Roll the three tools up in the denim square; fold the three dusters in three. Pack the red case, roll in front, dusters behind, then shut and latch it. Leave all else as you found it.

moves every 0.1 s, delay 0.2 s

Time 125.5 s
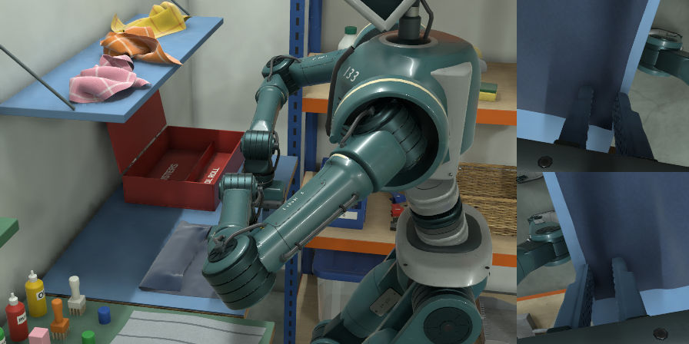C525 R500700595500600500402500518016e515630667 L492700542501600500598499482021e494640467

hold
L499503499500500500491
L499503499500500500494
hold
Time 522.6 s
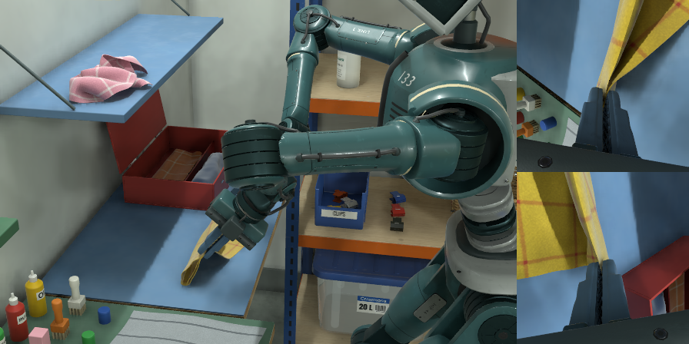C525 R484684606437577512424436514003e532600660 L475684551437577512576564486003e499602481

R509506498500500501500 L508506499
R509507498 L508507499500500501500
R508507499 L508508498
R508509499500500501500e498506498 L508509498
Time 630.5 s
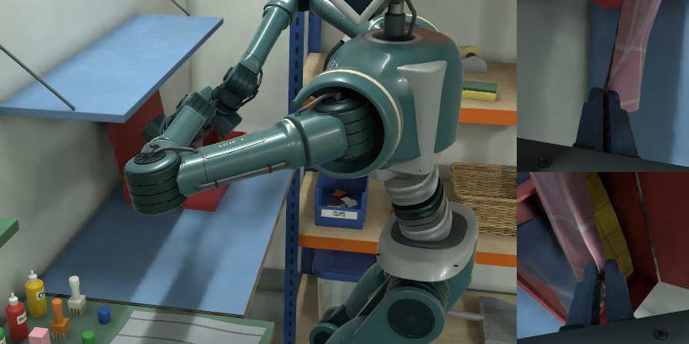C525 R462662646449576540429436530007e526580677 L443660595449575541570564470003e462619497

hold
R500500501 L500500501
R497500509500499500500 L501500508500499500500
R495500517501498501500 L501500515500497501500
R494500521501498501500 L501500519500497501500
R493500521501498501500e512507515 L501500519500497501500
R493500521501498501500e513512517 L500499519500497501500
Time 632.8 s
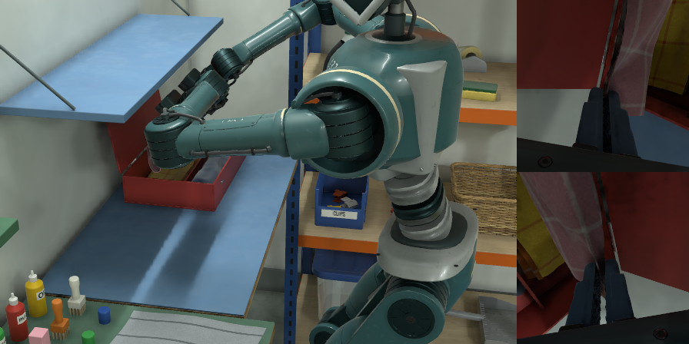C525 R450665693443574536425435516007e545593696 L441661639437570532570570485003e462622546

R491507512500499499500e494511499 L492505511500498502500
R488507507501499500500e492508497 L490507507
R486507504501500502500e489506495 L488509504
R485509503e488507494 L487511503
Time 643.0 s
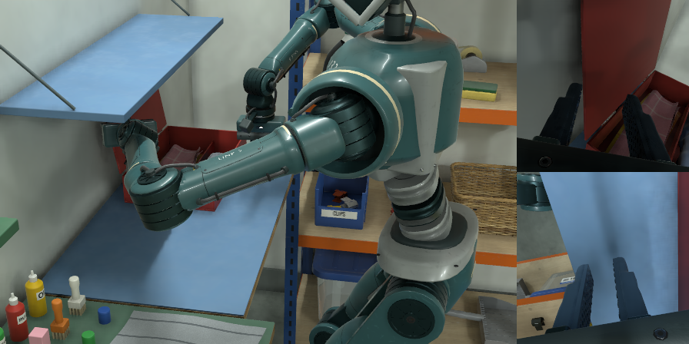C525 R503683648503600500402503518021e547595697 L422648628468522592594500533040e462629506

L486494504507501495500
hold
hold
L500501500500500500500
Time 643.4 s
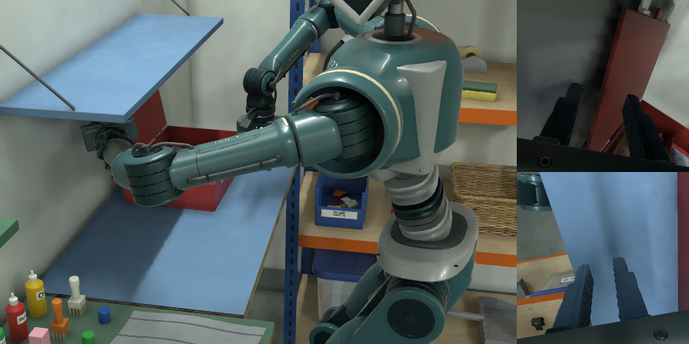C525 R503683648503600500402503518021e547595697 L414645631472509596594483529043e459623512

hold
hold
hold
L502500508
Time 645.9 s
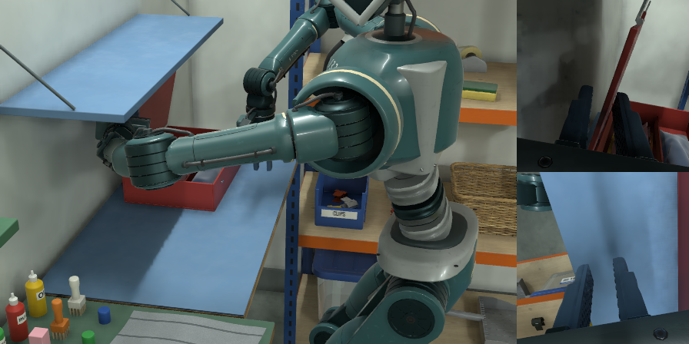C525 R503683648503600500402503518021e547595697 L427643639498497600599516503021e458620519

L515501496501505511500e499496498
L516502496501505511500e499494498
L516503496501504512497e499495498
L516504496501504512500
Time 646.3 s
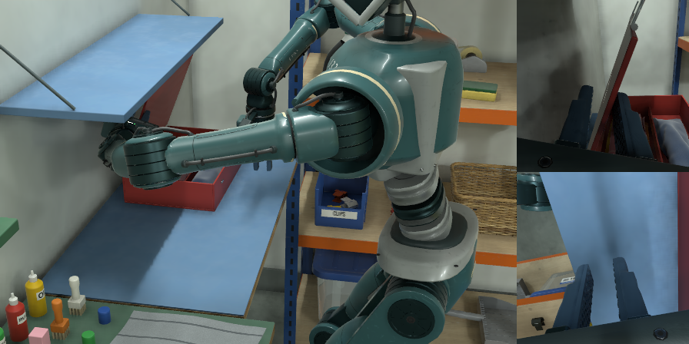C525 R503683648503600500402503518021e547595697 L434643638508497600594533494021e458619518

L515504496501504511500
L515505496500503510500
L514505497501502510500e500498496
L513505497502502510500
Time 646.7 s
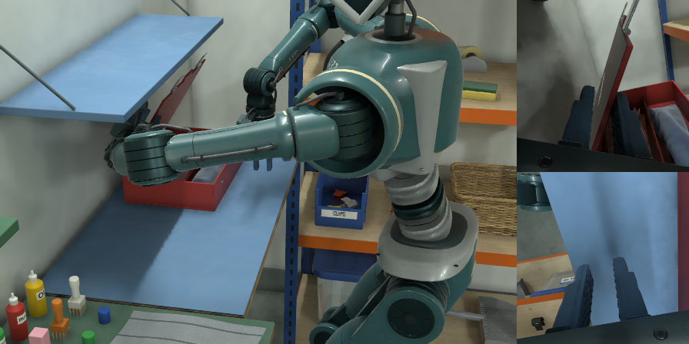C525 R503683648503600500402503518021e547595697 L442645636515498599585551488018e458617516

L513506497501501509500
L512507497501501509500
L512507497501501510500
L512508498502501510500
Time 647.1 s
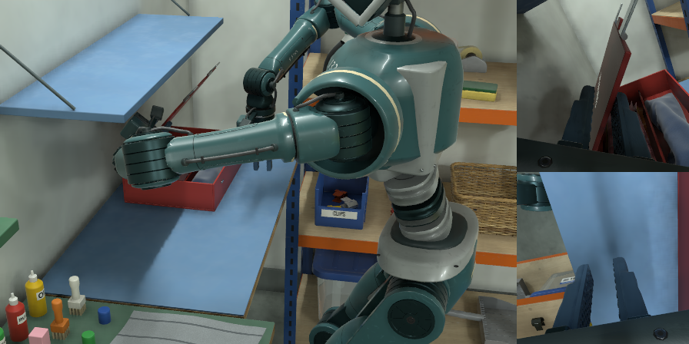C525 R503683648503600500402503518021e547595697 L447647635517499599578562487018e458618514

L511507498502501509500e501504498
L511509497502500508500e501503498
L510509498502500508500e502507497
L510510498502500509500
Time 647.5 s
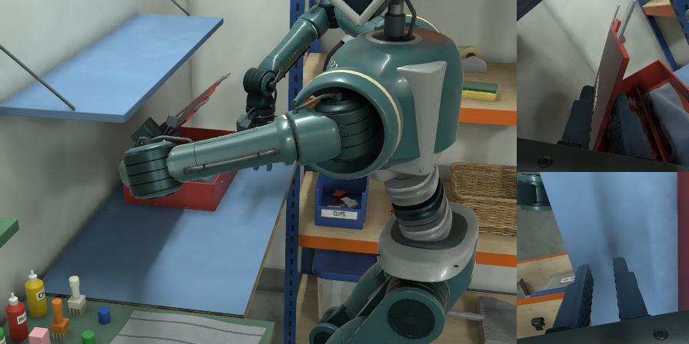C525 R503683648503600500402503518021e547595697 L453651634518500598566574488018e459621512

L509509498502500508500
L506505499501500505500
hold
hold
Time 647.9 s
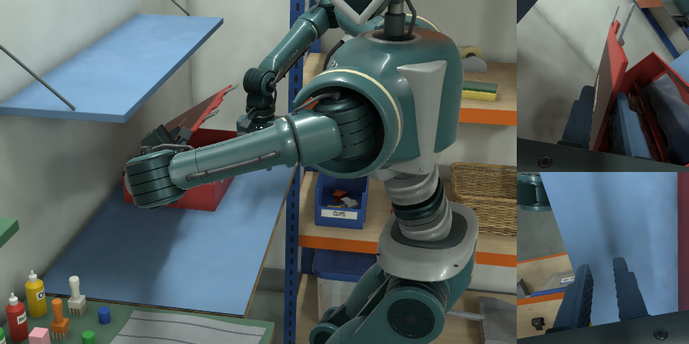C525 R503683648503600500402503518021e547595697 L457655633518500598557582490018e460625511

L500500500
hold
R501497496501500503500 L501501500
R503493491501500506500 L502501499500500502500
R504491490501500508500 L502502499501500503500
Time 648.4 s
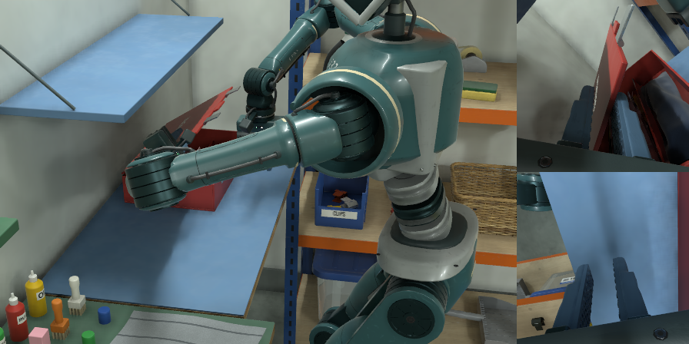C525 R503683648503600500402503518021e547595697 L457655633518500598556582490018e460625511

R504492490501500508500 L503503499501500502500
R504492489501500507500e501493499 L505505499501500504500
R503492490501500507500 L506506499502500507500e501504499
R502495494501500504500 L507509498502500508500e501504500
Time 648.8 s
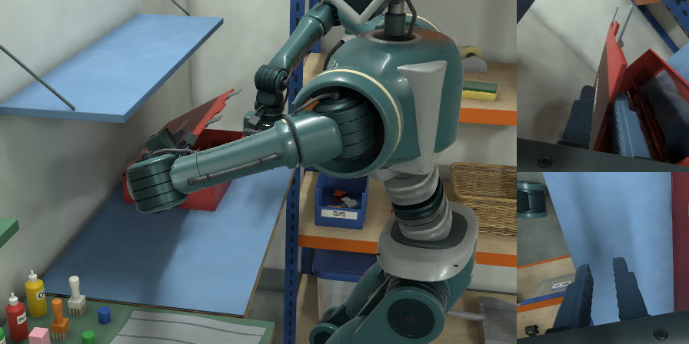C525 R504679643493600501402493518021e549594698 L458657632518500598553584490018e460626510

L509511498502500508500e502506499
L509512497502500508500e504510497
L509512497502500508500
L508511497501500508500
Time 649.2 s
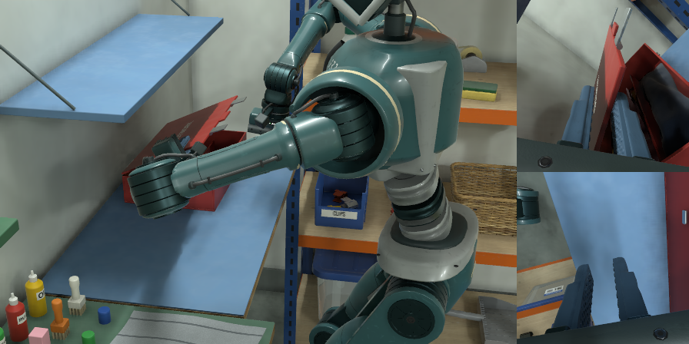C525 R505677641486599502403486518021e549592697 L461661632518500598543590492018e461629510

L507510498500501508500
L506510498500501508500
L506511498500500507500
L506512498500500507500e501504501
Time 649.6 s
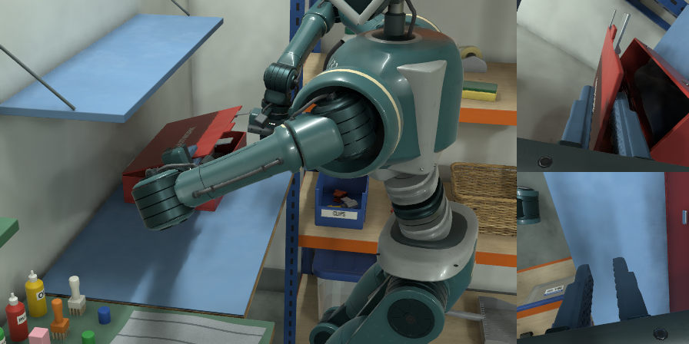C525 R505677641487599502403486518021e549592697 L465666631519501598532595493018e463633509

L505511498500501507500e500501502
L505511499500501508500e500502502
L504511499500500508500e500502502
L504512499499500508500
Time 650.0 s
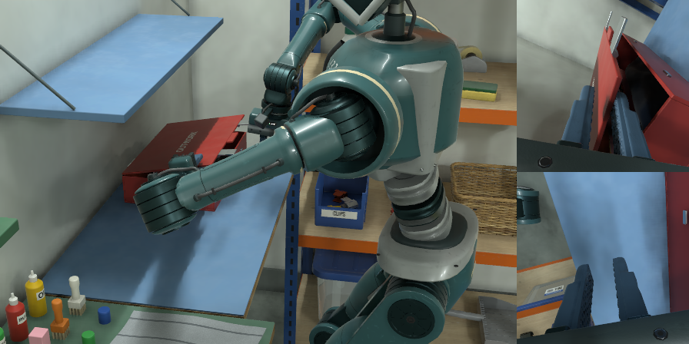C525 R505677641487599502403486518021e549592697 L467671630519503598521598493018e463635509

L504512499499501507500
L502507499500501504500
L501502499500500501500
hold
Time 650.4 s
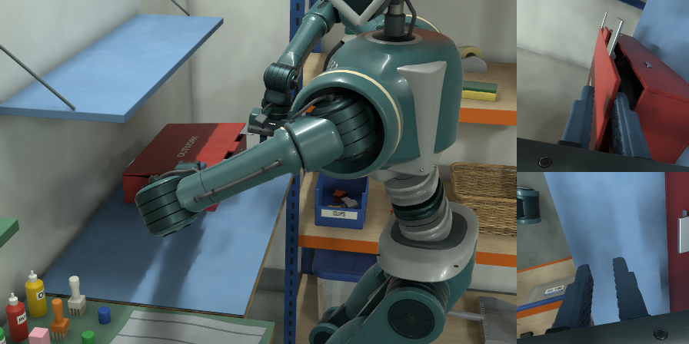C525 R505677641487599502403486518021e549592697 L469676629519507598509599492018e464636510

hold
L499499494
L498499489
L497500488499500500500
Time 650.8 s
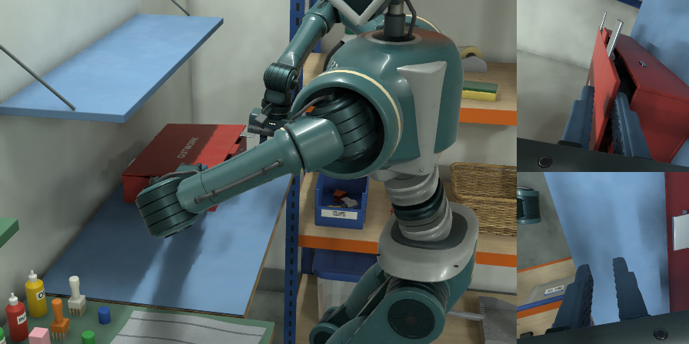C525 R505677641487599502403486518021e549592697 L469677629519507598507599491018e464637510

L497500490
L499500492499500501500
L499501494
L499498496498500503500
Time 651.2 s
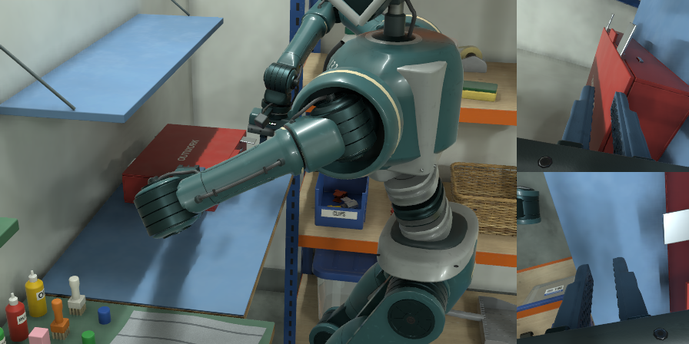C525 R505677641487599502403486518021e549592697 L468676625519508598507599491018e464635506

R500500500501500500497 L500495499496500505500
R498499500503500501500 L500492500495500507500e495484499
R495499500505501502497 L500493500495501507500e495484500
R491498499506501502500 L500496505494501504500e495487505
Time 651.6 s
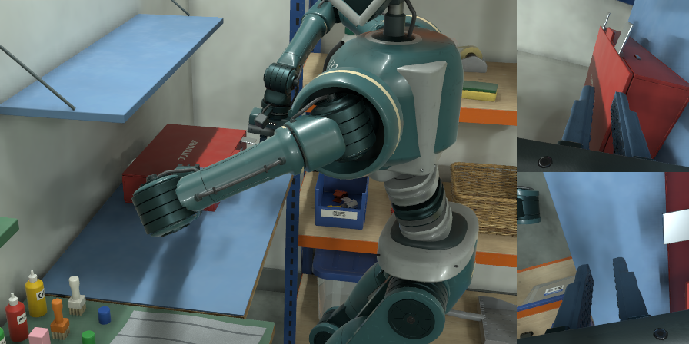C525 R505677641486599504403486518018e548592697 L468675623518513597502599486018e463630504

R487497497507501502500 L502499511493500502500e494488512
R485496497507501502500 L503500517493500502500
R485496497506501502500 L504501521493500502500
R491498498 L503501519493500501500
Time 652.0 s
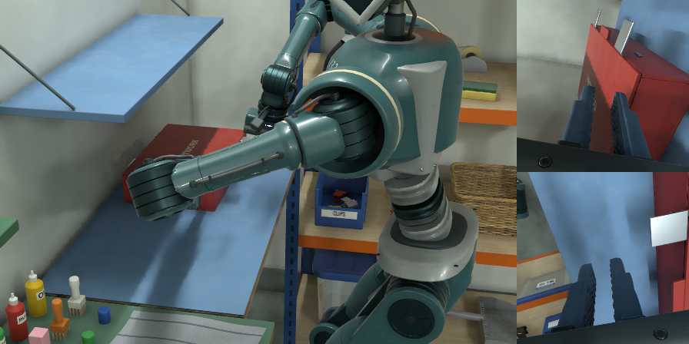C525 R502676640484598512403482518016e542590693 L468674625518522596496597478018e461626506

R497499499501500500497 L502501514493500501500
R500500500500500500497 L501502507495500501500
R500500500 L500504502
L500508500
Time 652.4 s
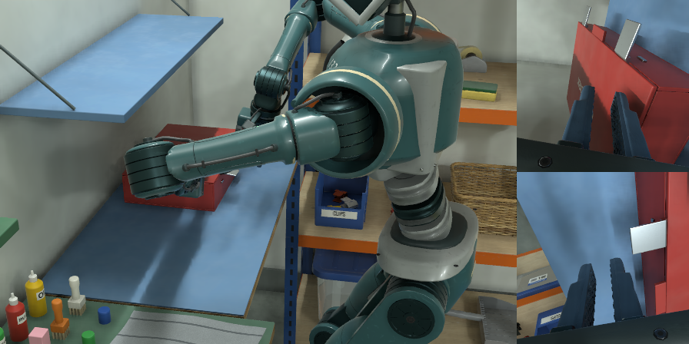C525 R497675639483597517404480518016e537589690 L469674633518533593494595468018e458621516

L500509500
L500506500
hold
hold
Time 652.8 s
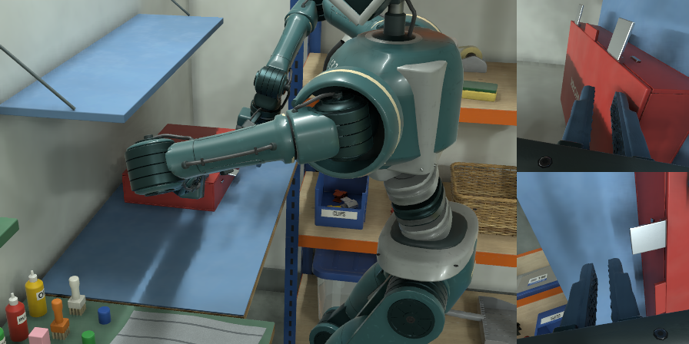C525 R497675639482597517404479518013e537589690 L470677634518534592494594467017e458622517

R491500501499500502487
R482500502498499504500
R479500502497499505500
R481500502497499506500
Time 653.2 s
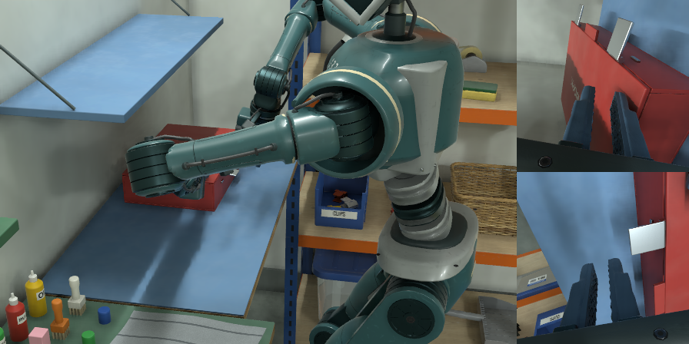C525 R496675639481597517404478518010e537589690 L470677634518534592493594467017e459622517

R485500502497499506500
R487500501497499505500
R489500500497499505500
R492501500497499505500
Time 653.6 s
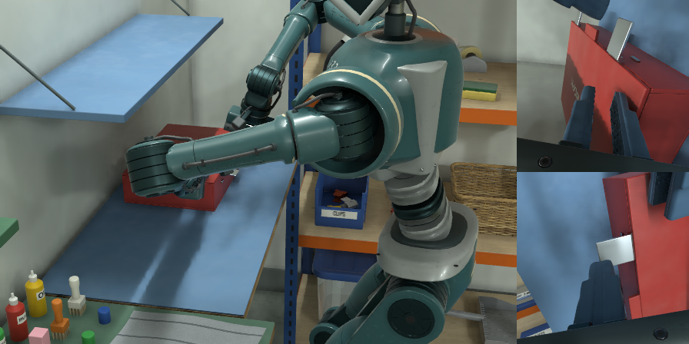C525 R488675640473596512406471517000e538591691 L470677634518534592493594467017e459622517

R495504501498499503500
R497508501
R497511500
R499513500
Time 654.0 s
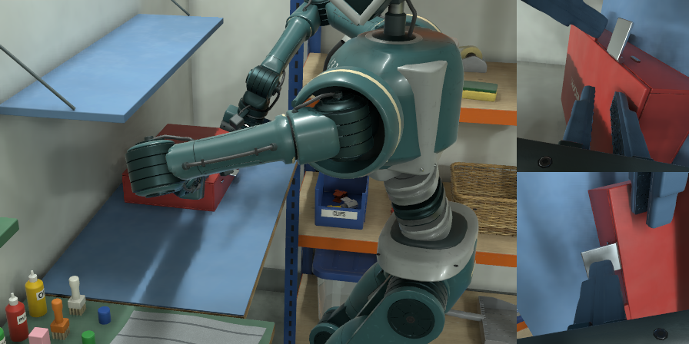C525 R484676640467594508408466517000e540593693 L470677634518534592493594467017e459622517

R501513500
R502512500e497504499
R503511500
R503511500
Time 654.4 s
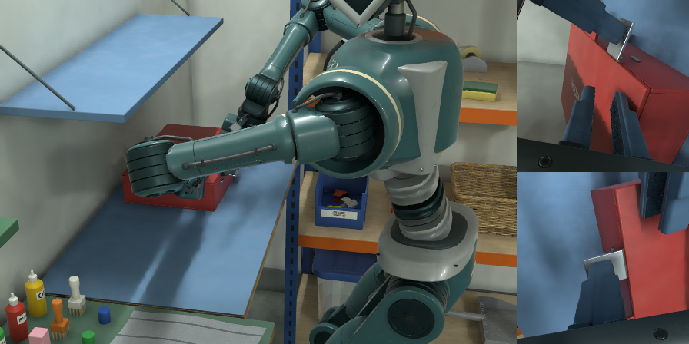C525 R484681640467594508407466517000e538596692 L470677634518534592493594467017e459622517

R501510500
R498509500
R496508500
R495507501
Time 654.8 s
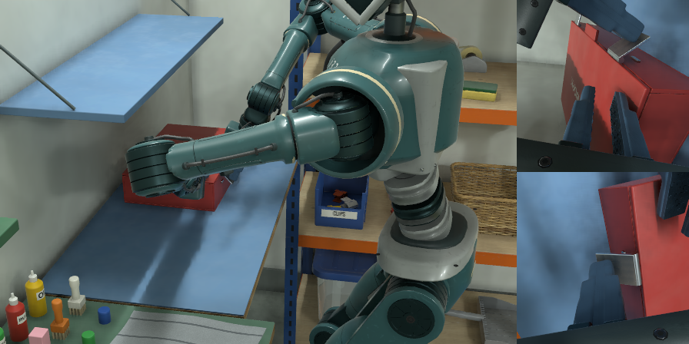C525 R485686640467594508408466517000e537599692 L470677634518534592493594467017e459622517

R493506502
R493506502
R492505502
R492504501
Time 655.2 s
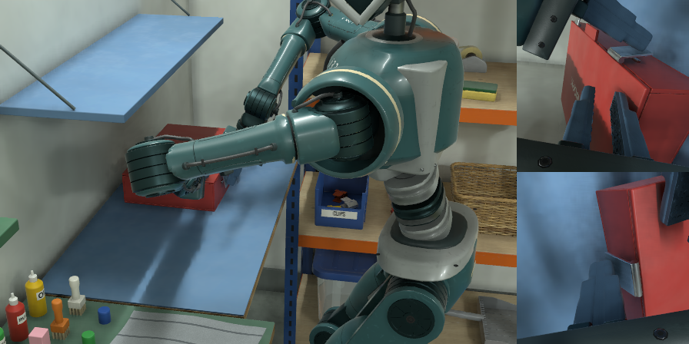C525 R483689640467594508408466517000e536600691 L470677634518534592493594467017e459622517

R492503501
hold
hold
R507501500501500500500
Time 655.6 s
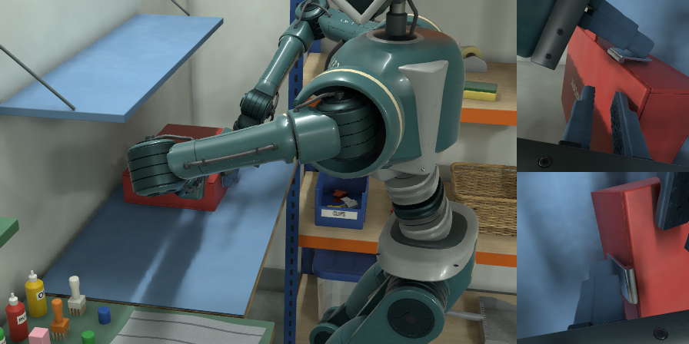C525 R481690641468594508407467517000e535601690 L470677634517534592493594467017e459622517

R520498501504501499500
R524492507508503497500e501489500
R518487516511504497500
R515486526513504497500
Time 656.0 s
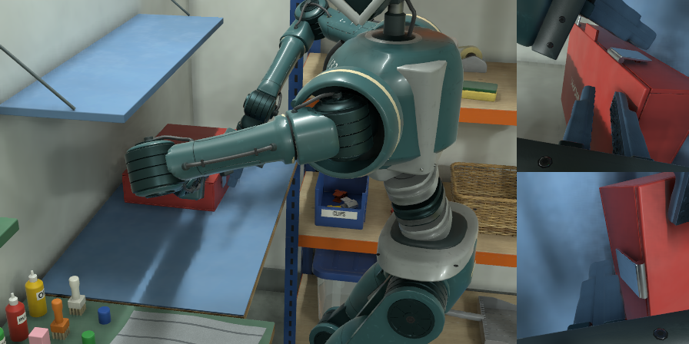C525 R485690641469594511407467517000e535601691 L470677634518534593494594467017e459622517

R514485533514505496500e509491505
R513485536514505496500e513497508
R510487535513504497500
R507490533511503497500
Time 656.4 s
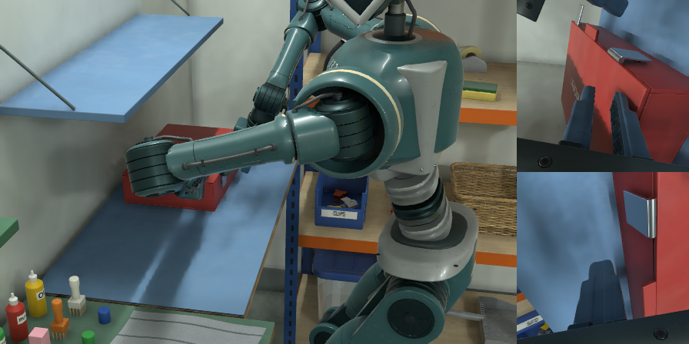C525 R493683651475592530407468517000e537595692 L470677634518534592493594467017e458622517

R505493530508503497500e512499507
R503494529507503498500e514507508
R502496528507502498500e512505507
R502497528507502498500e512507506
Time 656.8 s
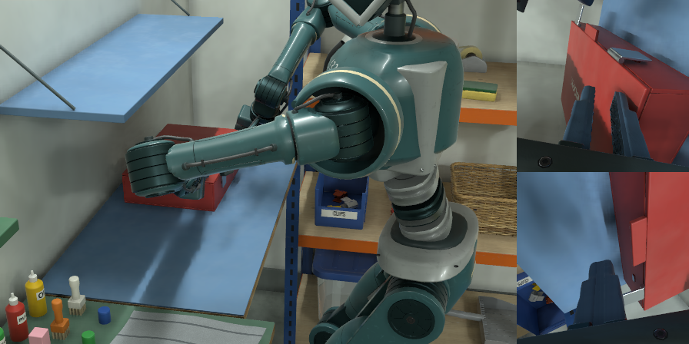C525 R496678666481587546406470517000e543594695 L470677634518534592494594467017e459622517

R501498527507502498500e511509506
R500499526505502498500
R497499526503501499500
R496500525503501500500
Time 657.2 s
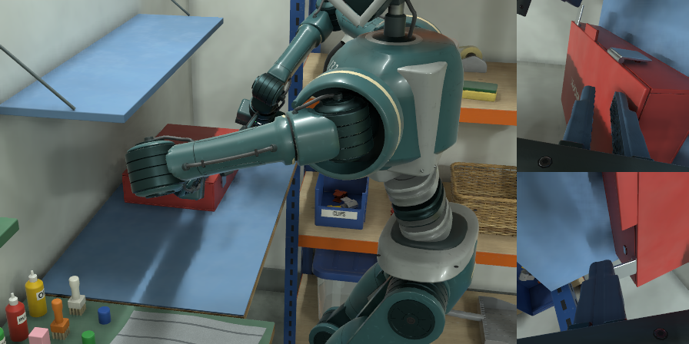C525 R497677678485582556406471517000e549598698 L470677634518534592493594467017e458622517

R495500523
R496500514501500500500
hold
hold
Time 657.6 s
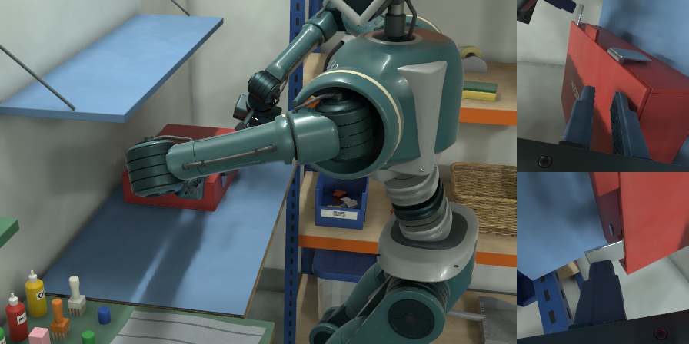C525 R495677690487579559406471518000e553598700 L470677634518534592493594467017e458622517

hold
R499504500
R499507500
R499508500
R499508500
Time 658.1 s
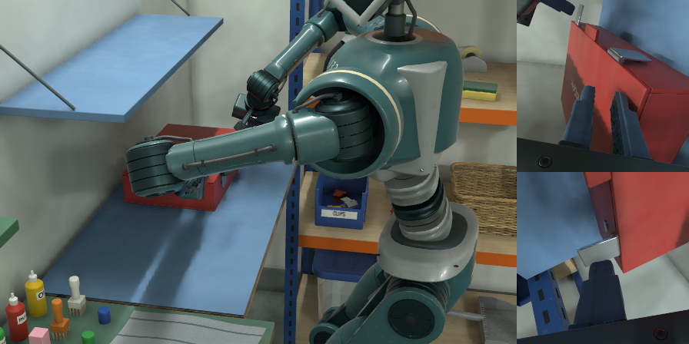C525 R495677690486579559406471517000e553598700 L470677634518534592493594467017e458622517

R501510500
R502511500e502510502
R503511499e501512501
R503512500e501510501
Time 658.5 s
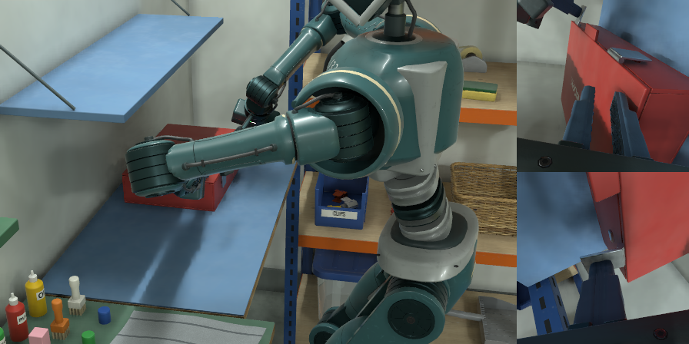C525 R495681690486579560406471517000e552600700 L470677634518534592493594467017e458622517

R501511500e501509501
R498509501e497505499
R496508501e496503499
R495507501
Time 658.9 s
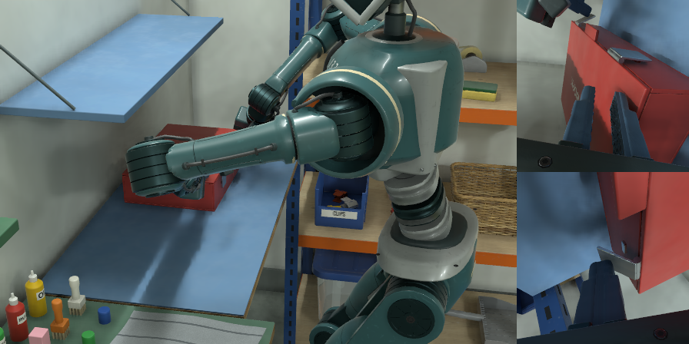C525 R496685690486579560406471517000e552605700 L470677634518534592493594467017e459622517

R494506501
R493505501
R492505501
R492504502
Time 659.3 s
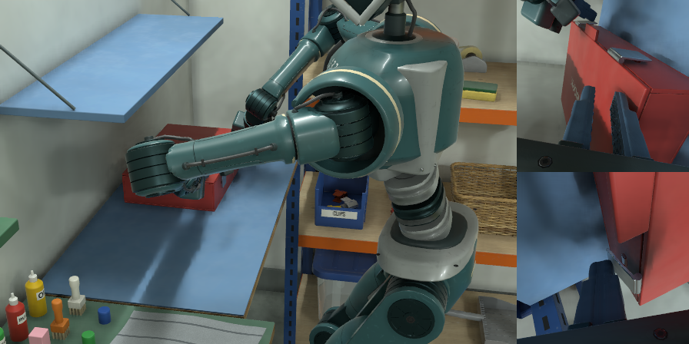C525 R494688690487579560406471517000e550606699 L470677634518534592493594467017e459622517

R493503502
hold
hold
R502502499
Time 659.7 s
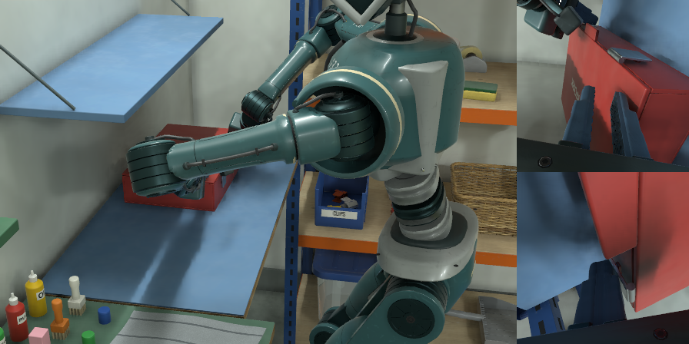C525 R493689690487579560406471518000e548607698 L470677634517534593493594467017e459622517

R508501496
R513499494
R515497494
R509498497
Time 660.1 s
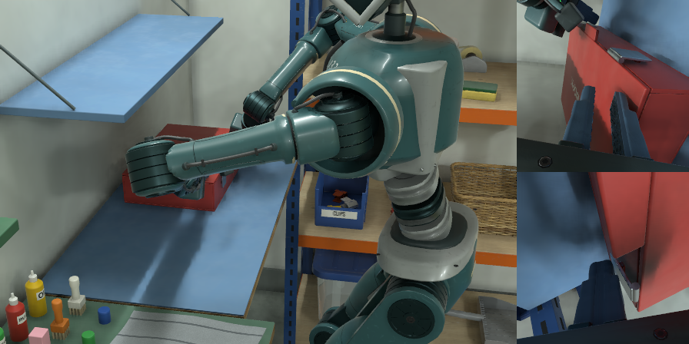C525 R494690690487579560406471517000e549607699 L470677634518534593493594467017e459622517

hold
R500500500
hold
R500499499499500500515 L500502499499499500510
R503495492496499499500 L501497498
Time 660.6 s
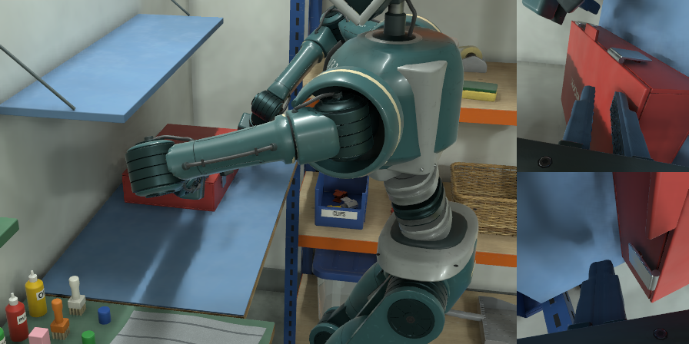C525 R498689688486579560406471517000e552607700 L470677634518534592493594467017e459622517

R506491484492498498527 L503493495499500500515
R507489481491498497500 L505491491
R506490481491498497517 L506491489499500500508
R506491483492498497500 L506490489
